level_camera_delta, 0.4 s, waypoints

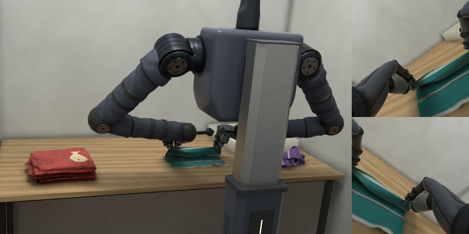R 215 536 1707, -24 87 44, -32 -50 80, 0, tips 15 36 126, 22 49 125, 4 51 126, -13 47 122, -28 49 109. L 35 536 1641, -11 86 49, 27 50 -82, 0, tips 17 -39 125, 21 -53 126, 4 -53 126, -13 -47 122, -27 -49 109. Base. Camera 610, 2 24 97, 100 -7 0

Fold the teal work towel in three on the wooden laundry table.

R509524468505500501500t501520493i499492497m500495498r500500500l500500500 L510524468505500502500t499484494i500510497m501505497r500500500l500500500 B500500500
